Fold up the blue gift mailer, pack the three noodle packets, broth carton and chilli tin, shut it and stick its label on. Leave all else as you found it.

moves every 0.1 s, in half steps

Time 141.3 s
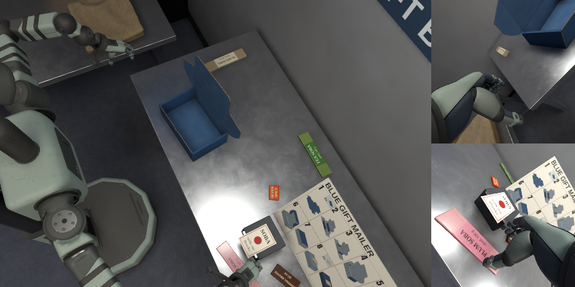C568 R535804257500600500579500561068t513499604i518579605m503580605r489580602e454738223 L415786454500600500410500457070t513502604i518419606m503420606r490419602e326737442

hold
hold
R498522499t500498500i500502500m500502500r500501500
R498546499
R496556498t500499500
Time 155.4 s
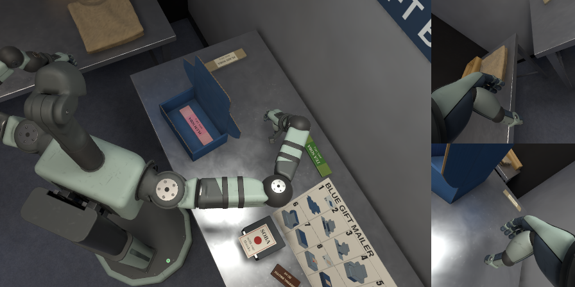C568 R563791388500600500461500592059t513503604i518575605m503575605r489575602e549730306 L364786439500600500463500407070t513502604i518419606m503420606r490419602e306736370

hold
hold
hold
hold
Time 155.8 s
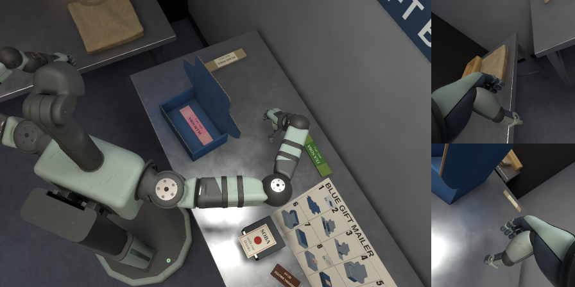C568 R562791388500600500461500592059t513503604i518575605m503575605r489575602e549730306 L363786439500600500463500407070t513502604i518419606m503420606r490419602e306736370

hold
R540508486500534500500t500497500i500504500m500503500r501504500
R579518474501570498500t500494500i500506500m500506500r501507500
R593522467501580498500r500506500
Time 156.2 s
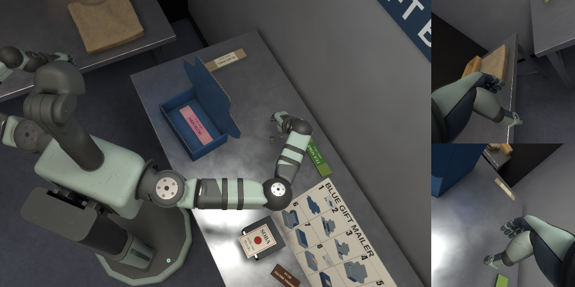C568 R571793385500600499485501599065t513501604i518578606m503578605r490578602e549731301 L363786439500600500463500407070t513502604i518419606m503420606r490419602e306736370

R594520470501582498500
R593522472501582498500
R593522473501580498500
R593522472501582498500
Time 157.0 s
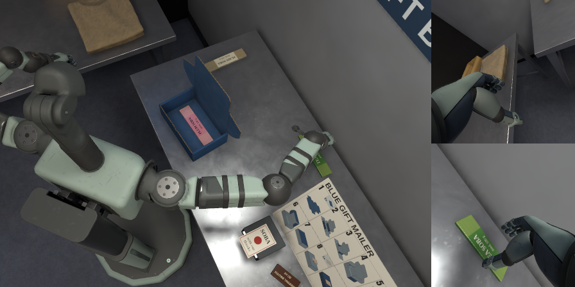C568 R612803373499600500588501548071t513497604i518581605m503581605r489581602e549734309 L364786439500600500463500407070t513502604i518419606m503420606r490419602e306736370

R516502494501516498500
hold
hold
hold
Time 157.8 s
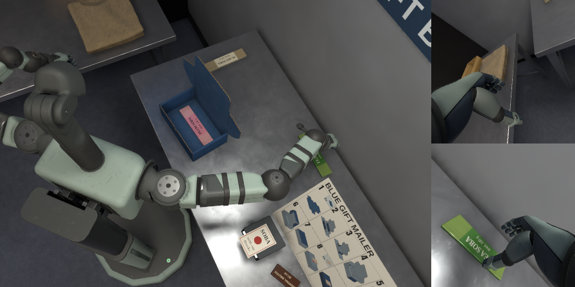C568 R614804372500600501591500541071t513497604i518581605m503581605r489581602e549735311 L364786439500600500463500407070t513502604i518419606m503420606r490419602e306736370

hold
hold
R496522498
R494546499
R493554501
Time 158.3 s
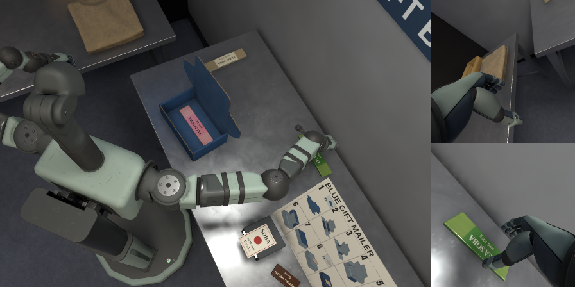C568 R614809373500600500591500541071t513497604i518581605m503581605r489581602e549737312 L363786439500600500463500407070t513502604i518419606m503420606r490419602e306736370

R496552500
R496542498
R496534498
R497532496
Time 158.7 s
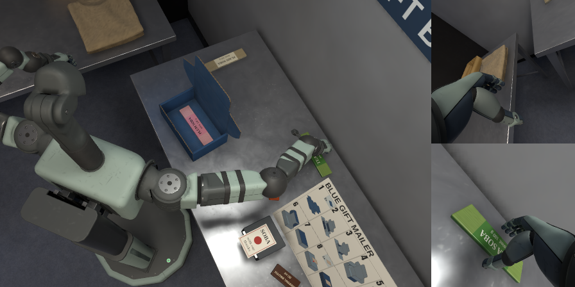C568 R613819373500600500591500541071t513497604i518581605m503581605r489581602e549741315 L364786439500600500463500407070t513502604i518419606m503420606r490419602e306736370

R498528499
R498516499
hold
hold
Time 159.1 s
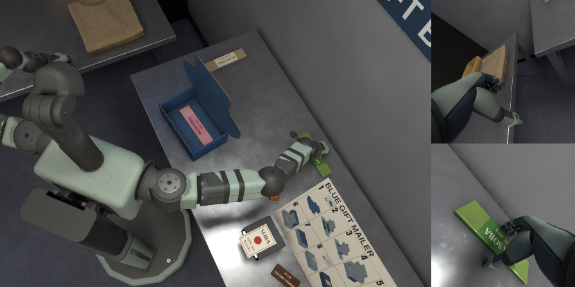C568 R613822373501600501591499541071t513497604i518581605m503581604r489581602e548742316 L363786439500600500463500407070t513502604i518419606m503420606r490419602e306736370

Rm501500501
Rt500502500i500499500m501497501r500499500
R499504497t500506500i500495500m500494501r500495500
Rt500509500i500492500m500490501r500492500
R499502497t500511500i500490500m500487501r500489500
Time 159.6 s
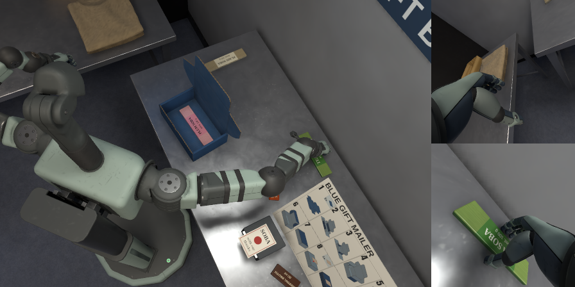C568 R613822373501600501591499541061t513503604i518575605m503578605r489576602e548742316 L363786439500600500463500407070t513502604i518419606m503420606r490419602e307736370

R497502496t500511500i500489500r500489500
Rt500511500i500489500m500488500r500489500
Rt500502500i500499500m500499500r500496500
R497502496t500509499i500497499m500499499
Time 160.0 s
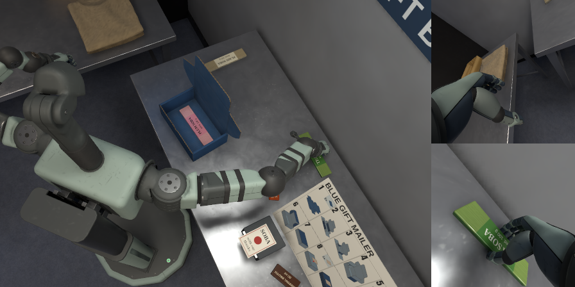C568 R613822373501600501591499541046t513510605i518568606m503568605r489567602e548742316 L363786439500600500463500407070t513502604i518419606m503420606r490419602e306736370

Rt501517497i500493499m500500499r500498499
Rt501520497i500490499m500498500
Rt501521496i500487498m500494499
Ri500486498m500493499
Rr501496500
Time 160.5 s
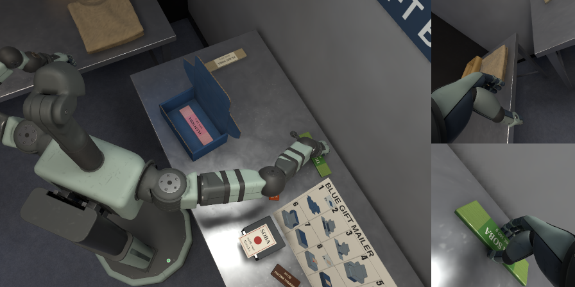C568 R613822373500600501591499541043t513513604i518568605m503568605r489568602e548742316 L363786439500600500463500407070t513502604i518419606m503420606r490419602e306736370

Rt500520496
R497500496
hold
R497494496
R492464498497498501500
R483428503500494500500
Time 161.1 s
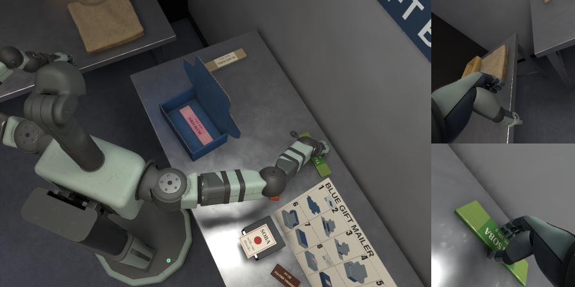C568 R613819373500600500591500542043t513512604i518568605m503568605r490568602e549741314 L364786439500600500463500407070t513502604i518419606m503420606r490419602e306736370

R455416512500480500500
R427426518500468500500
R415432526500462500500
R409434528500460500500
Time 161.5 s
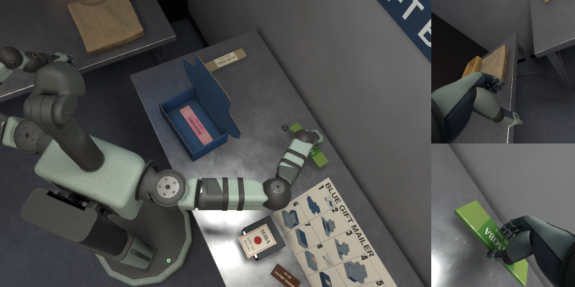C568 R599803377500600500580500560043t513512604i518568605m503568605r490568602e549734303 L363786439500600500463500407070t513502604i518419606m503420606r490419602e306736370

R410436526499460502500
R410434526499460502500
R412434527499460502500
R412434527499462502500
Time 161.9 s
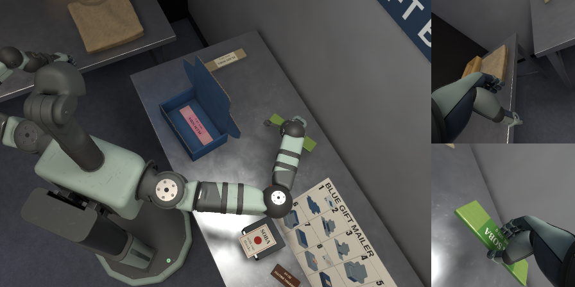C568 R580789383500600500559500581043t513512604i518568605m503568605r490568602e549731298 L363786439500600500463500407070t513502604i518419606m503420606r490419602e306736370

R410434526502462501500
R415438524502464501500
R449462513499476502500
R482486505
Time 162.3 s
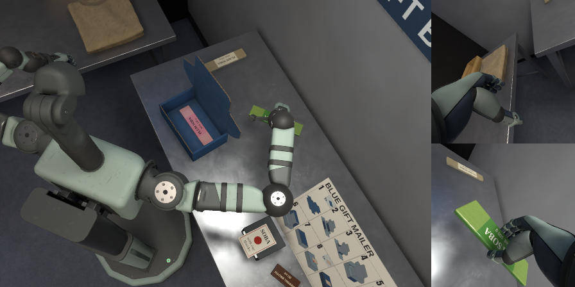C568 R563777388500600500537500593043t513512604i518568605m503568605r490568602e549728298 L363786439500600500463500407070t513502604i518419606m503420606r490419602e307736370

hold
hold
hold
Rt499520496m501495500
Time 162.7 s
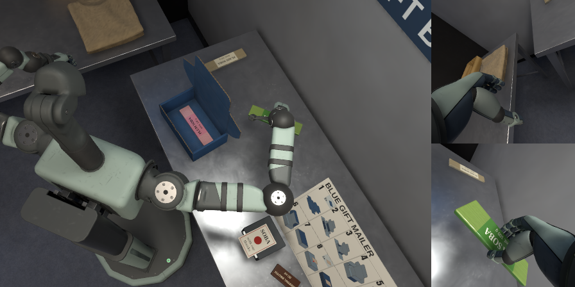C568 R563777388500600500537500593043t513512604i518568605m503568605r490568602e549727299 L364786439500600500463500407070t513502604i518419606m503420606r490419602e307736370

hold
R499496497
hold
R499498497
hold
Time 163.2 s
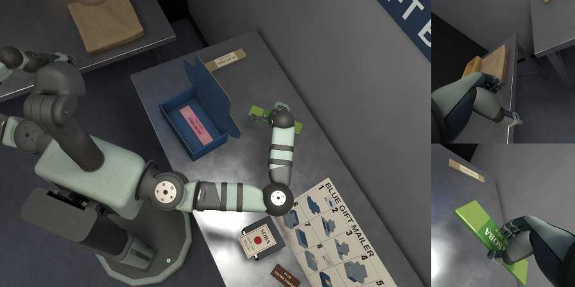C568 R563777388500600500537500593043t513512604i518567605m504568605r490568602e549727299 L363786439500600500463500407070t513502604i518419606m503420606r490419602e306736370

hold
B498502495
B491507482
B482513464
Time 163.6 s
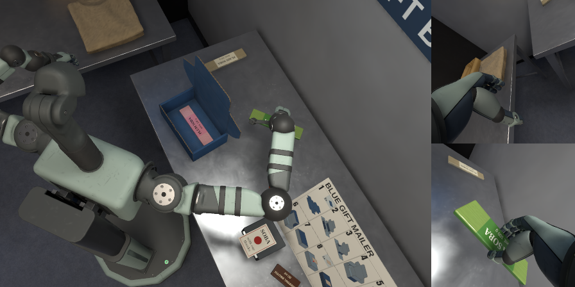C568 R564778382499600499540501592043t513512604i518567605m504568605r490568602e547727294 L366786440499600500460499409070t513502604i518419606m503420606r490419602e306736372

Rt501520496 B475518450
B471522443
B472521444
B476518452
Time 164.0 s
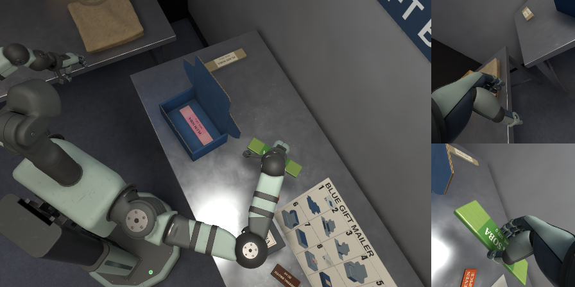C568 R559776347500600500555500584043t513512604i518567605m504568605r490568602e530727266 L374786438500600500445500417070t513502604i518419606m503420606r490419602e305737382

B483512466
B492506484
hold
hold
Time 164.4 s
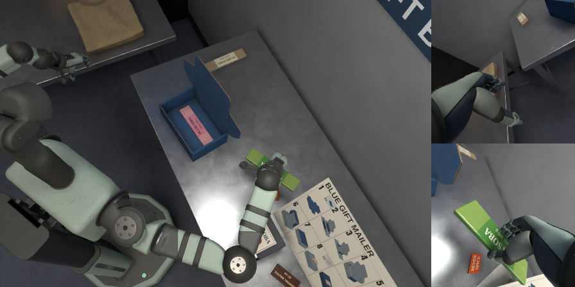C568 R558777340500600500558500581043t513512604i518567605m504568605r490568602e522727257 L377786439500600500441500419070t513502604i518419606m503420606r490419602e305736386

hold
hold
hold
hold
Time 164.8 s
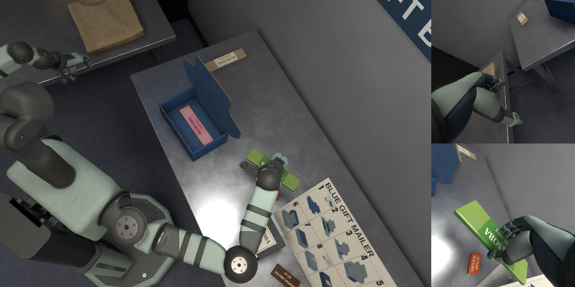C568 R558777340500600500558500581043t513512604i518567605m504568605r490568602e522727257 L377786439500600500441500419070t513502604i518419606m503420606r490419602e305736386

hold
hold
R455476507500504500500
R410454517501506498500
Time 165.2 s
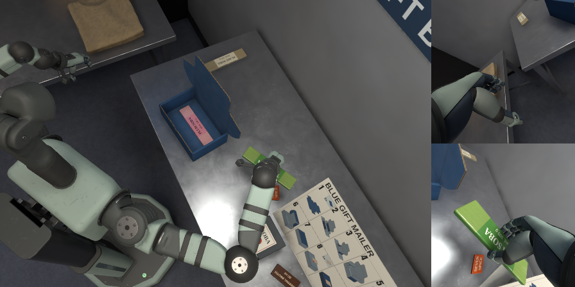C568 R552774342500600500560500580043t513512604i518567605m504568605r490568602e522727257 L378786439499600500441500419070t513502604i518419606m503420606r490419602e305736386

R392450526501508498500
R391458532500510500500
R393466544500512500500e503430563
R398476551500512500500t502521496e491402580
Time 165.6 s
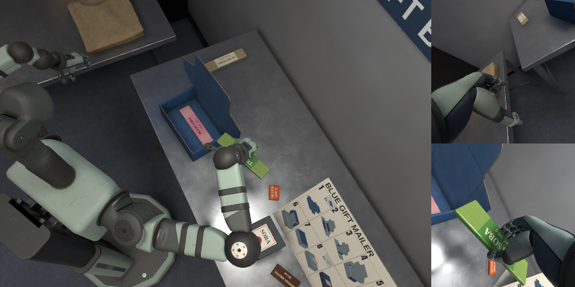C568 R528766350500600500566500575043t513512604i518567605m504568605r490568602e523717266 L377786439500600500441500419070t513502604i518419606m503420606r490419602e305736386

R400482556500514500500e477390595
R401492559502514501500e456386610
R408506567502514501500e435392622
R421522573500514500500e426420631
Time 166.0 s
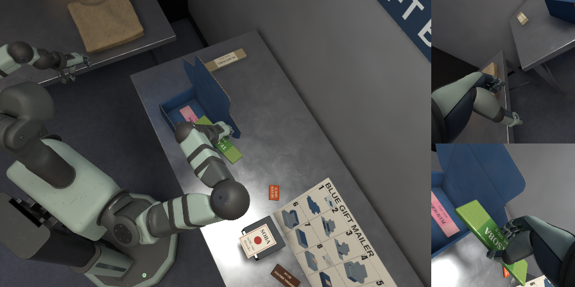C568 R508766365501600500573500568043t514512605i518567605m504568605r490568602e514693289 L377786439500600500441500419070t513502604i518419606m503420606r490419602e305736386

R435542580499512502500e438468634
R449556584501510503500e451508630
R458562584502510501500e455530622
R459564585503510499500e449544615
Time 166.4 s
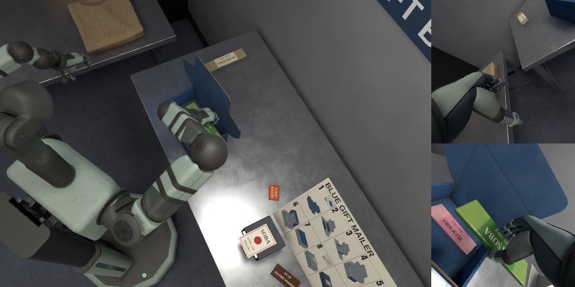C568 R496779384500600499579500561043t514512605i518568605m504568605r490568602e502691318 L377786439500600500441500419070t513502604i518419606m503420606r490419602e305736386

R459564587501510498500e445554607
R461564581500510500500
R472570560502508501500
R487576536
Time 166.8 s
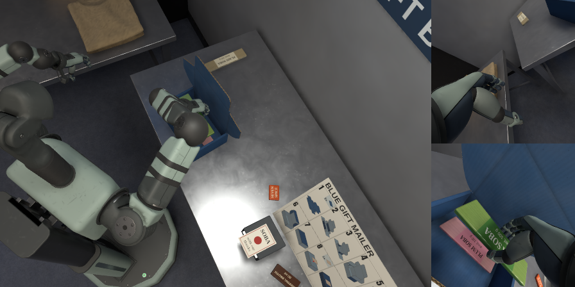C568 R489794400500600499583500556043t514512605i518567605m504568605r490568602e490704338 L377786439500600500441500419070t513502604i518419606m503420606r490419602e305737386

R499580515
R505582504t500521496i499487499r500496499
R505574498
R504564497500502500500
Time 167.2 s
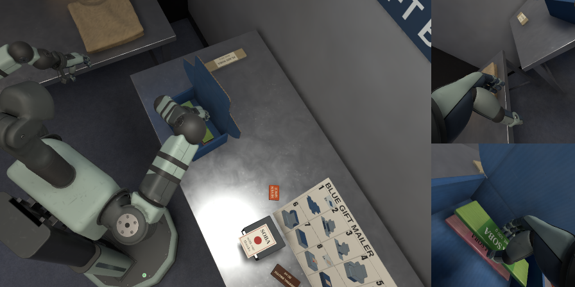C568 R490812402500600500583500556043t514512605i517568606m504568605r490567602e489716345 L377786439500600500441500419070t513502604i518419606m503420606r490419602e305737386

R501550498
R500536496
R500518496
hold
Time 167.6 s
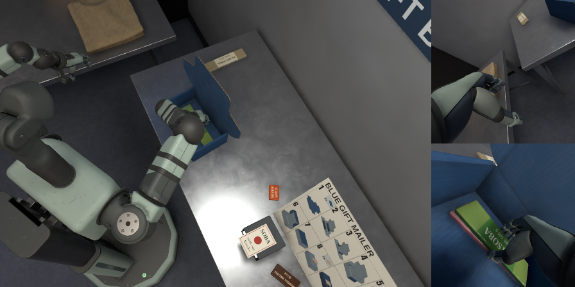C568 R490818402500600500583500555043t514512605i517567606m504568605r489567602e488722347 L377786439500600500441500419070t513502604i518419606m503420606r490419602e305737386

hold
Rt499521496m500495499
Rt499516497i500490499m500496499r500498500
Rt500505500i500497500m500499500r500499500
Rt501500500i500501500m500501500r500501500
Rt500499500
Ri500501500m500501500r500501500
Rt500499500i500501500m500501500r500501500
Rt500497500i500503500m500503500r500503500
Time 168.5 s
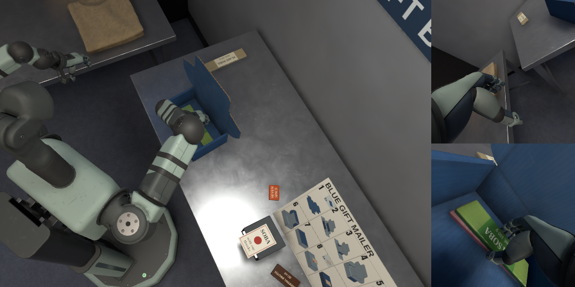C568 R490818402500600500583500555047t514510605i517570606m503570605r489569602e488722347 L377786439500600500441500419070t513502604i518419606m503420606r490419602e305737386

Rt500492500i500507500m500506500r500507500
Rt499493500m500506500
Rt499496500i500503500m500503500
R502492496m500501500
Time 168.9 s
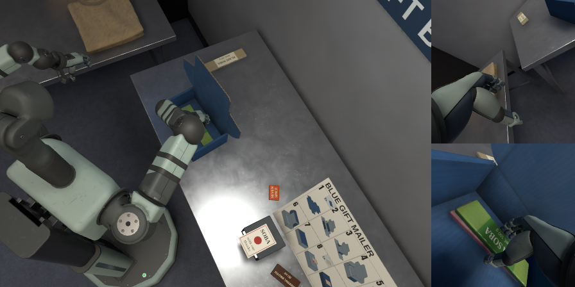C568 R490818402500600500583500555060t513503605i517576606m503575605r489575602e488722347 L377786439500600500441500419070t513502604i518419606m503420606r490419602e305737386

R500458496t499500500
R497422496
R496406494e506438478
R498408486e510442474
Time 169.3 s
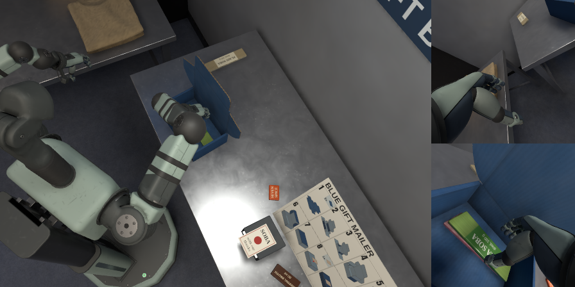C568 R489802401500600500583500555060t513503605i517576606m503575605r489575602e489712343 L377786439500600500441500419070t513502604i518419606m503420606r490419602e305737386

R514434456
R533462422
R545478402500502500500
R550484395
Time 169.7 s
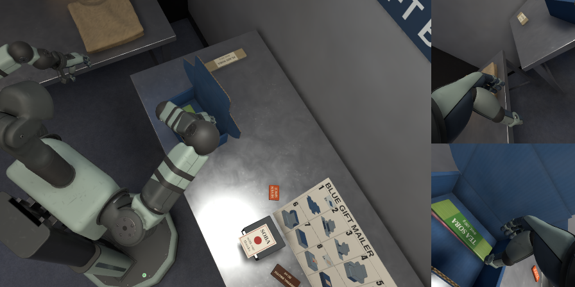C568 R496794384500600500584500554060t513503605i517576606m503575605r489575602e497702332 L377786439500600500441500419070t513502604i518419606m503420606r490419602e305736386

R556490396
R561494401e565494411
R565498405
R571500407
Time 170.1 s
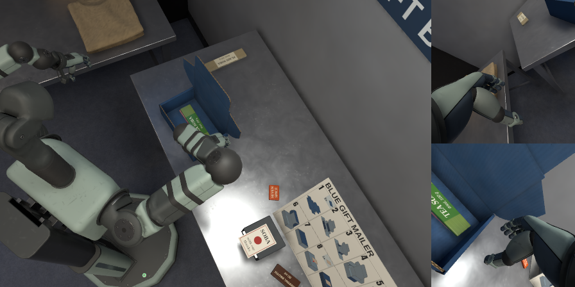C568 R508793365500600500584500554060t513503605i517576606m503575605r489575602e511699312 L377786439500600500441500419070t513502604i518419606m503420606r490419602e305737386

R577504413500498500500
R582510417500496500500
R585512419499496502500e540554351
R588512422499496502500e523566349
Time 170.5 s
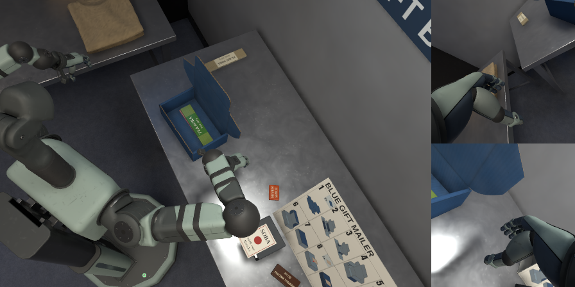C568 R529795345500600500583500556060t513503605i517575606m503575605r489575602e522706282 L377786439500600500441500419070t513502604i518419606m503420606r490419602e305736386

R587510420500494500500e505578351
R581506419499494497500e488592359
R576502415498494499500
R569500411500492500500
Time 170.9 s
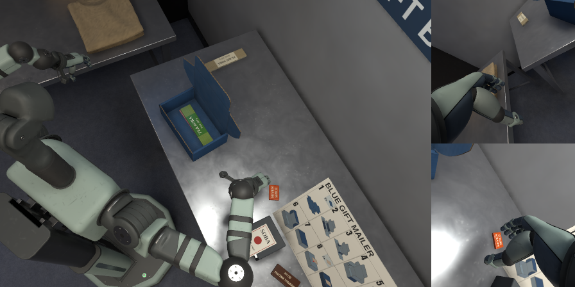C568 R547796327500600500580500560060t513503605i517575606m503575605r489575602e519727250 L377786439500600500441500419070t513502604i518419606m503420606r490419602e305736386

R555496404500492500500e443644415
R542492394498494499500e439602438
R535488386498494499500e437558441
R527486384498494499500e442524446
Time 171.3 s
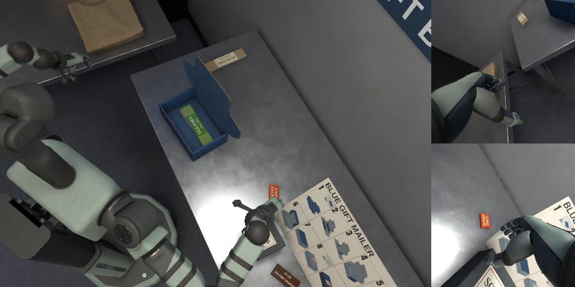C568 R556794304500600501576499565060t513503605i517575606m503575605r489575602e506752233 L377786439500600500441500419070t513502604i518419606m503420606r490419602e305736386

R520488383497494501500e445498447
R519492385497492501500e448484451
R525500388498490499500e456490463
R529510392500488500500e470500479
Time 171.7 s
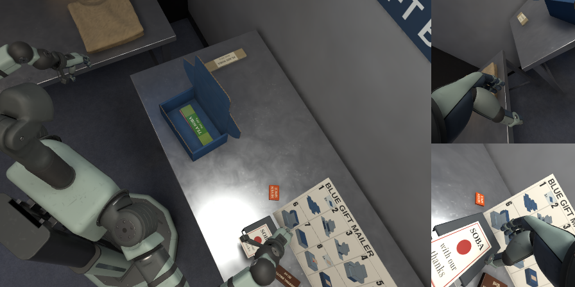C568 R561794278500600500572500570060t513503605i517575606m503575605r489575602e494751223 L377786439500600500441500419070t513502604i518419606m503420606r490419602e305736386

R537520394500488500500e484494488
R542530398500486500500e502486496
R549536406500484500500e524478509
R549538415499486502500
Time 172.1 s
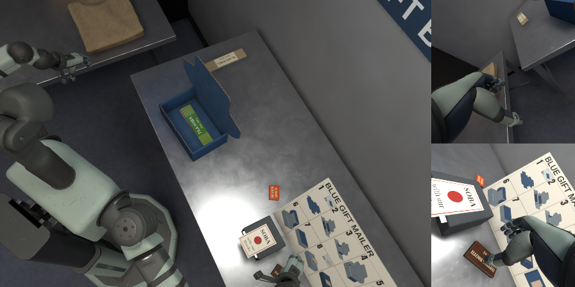C568 R571801257500600501564500577060t513503605i517575606m503575605r489575602e494748222 L377786439500600500441500419070t513502604i518419606m503420606r490419602e305736386

R532524447498492499500
R509508482
hold
hold
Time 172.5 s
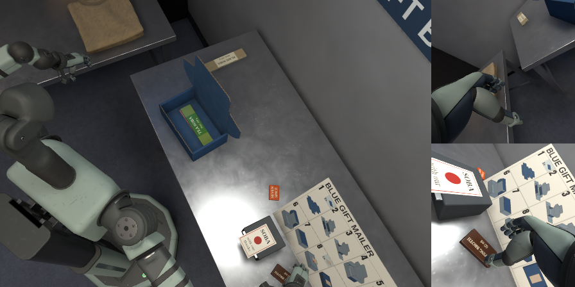C568 R574803252500600500562500578060t513503605i517575606m503575605r489575602e498746224 L377786439500600500441500419070t513502604i518419606m503420606r490419602e305736386

hold
R499524497500498500500t500497500i500502500m500503500r500503500
R497548496t500495500i500505500m500505500r500505500
R495556496500498500500
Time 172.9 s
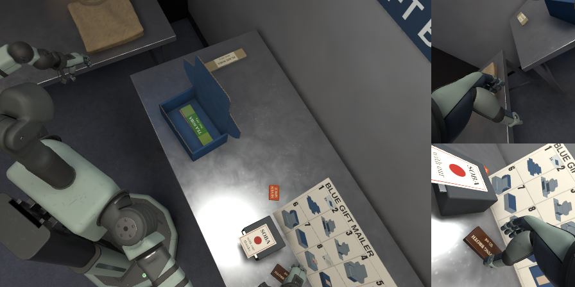C568 R574810252500600500561500579066t513500605i518579606m503578605r489579602e498747225 L377786439500600500441500419070t513502604i518419606m503420606r490419602e305736386

R495550496500498500500
R496542498
R496536500
R497530501
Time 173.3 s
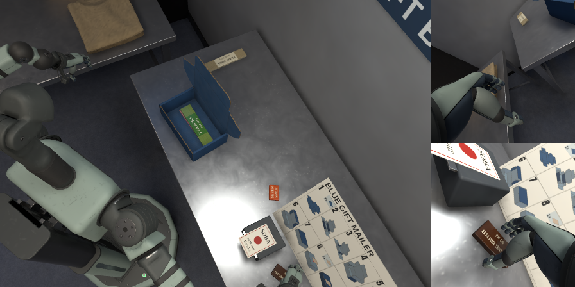C568 R574819252500600500560500580069t513498605i518580606m503580605r489580602e498749226 L377786439500600500441500419070t513502604i518419606m503420606r490419602e305736386

R498528499
R498516499
hold
hold
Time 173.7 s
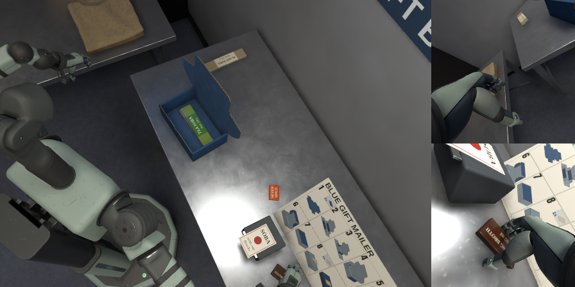C568 R574822252500600500560500580069t513498605i518580606m503580605r489580602e498750226 L377786439500600500441500419070t513502604i518419606m503420606r490419602e305736386

Rt500503500i500498500m500496500r500496500
Rt500506500i500495500m500493500r500493500
Rt500509500i500492500m500489500r500490500
Rt500511500i500490500m500488501r500489500
Rt500511500i500490500m500488501r500489500
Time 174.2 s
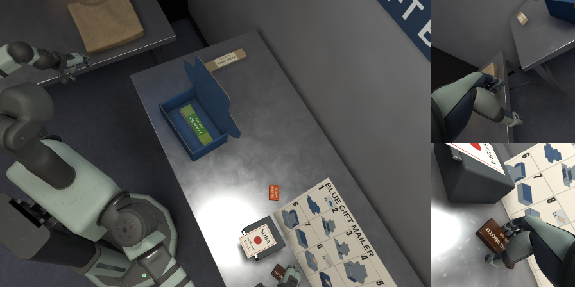C568 R574822252500600500560500580053t513506605i517573606m503571605r489570602e498751226 L377786439500600500441500419070t513502604i518419606m503420606r490419602e305736386

Rt500510500i500490500m500495500r500495500
R499502497t500503500i500496500m500494500r500495500
Rt500499500i500499500m500498500r501500500
Rt500506499i500496499m500497499r500499500
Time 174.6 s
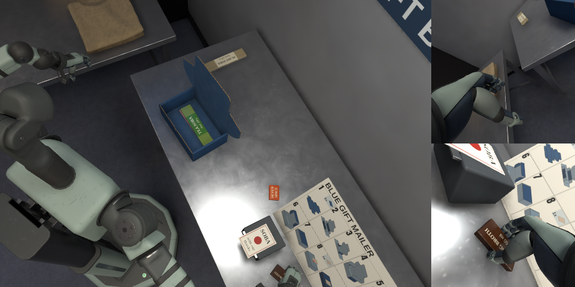C568 R574822252500600500560500580043t513511605i518567606m503566606r489565602e498750226 L377786439500600500441500419070t513502604i518419606m503420606r490419602e305736386

Rt501516498i500492499m500495499r500498500
Rt501521496i500489498m500494498
Rr500497500
Rt500520496i500487498m500492499
R498500499r501496499
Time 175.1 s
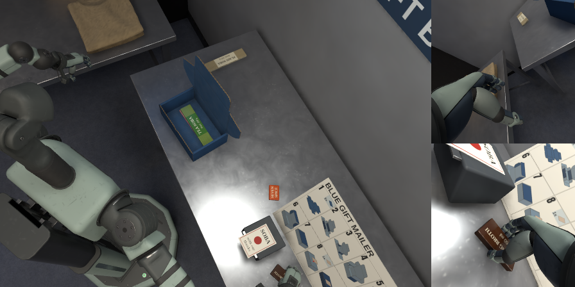C568 R574822252500600500560500580040t513513605i518565605m503565605r489564602e498750226 L377786439500600500441500419070t513502604i518419606m503420606r490419602e305736386

hold
Rt500520496
hold
R498478499 L495508520502518501500
R497440501500498500500 L490522557506552505500
R493412514500496500500 L485532586509576509500
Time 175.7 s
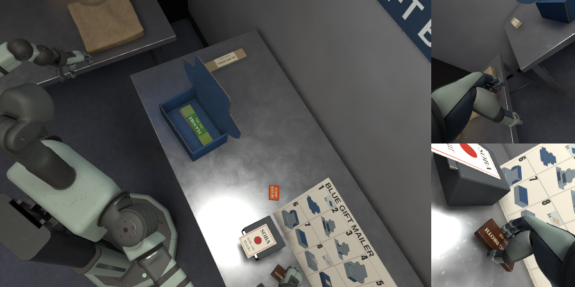C568 R574816252500600500560500580040t513512605i518565605m503564606r490564602e498749225 L377788444498600502428500431070t513502604i518419606m503420606r490419602e306736387

R484402534500496500500 L482538598512584508500
R478408551500494500500 L482538598513584504500
R472434560500494500500 L484532585513574502500
R470458563500494500500 L485530573511566501500
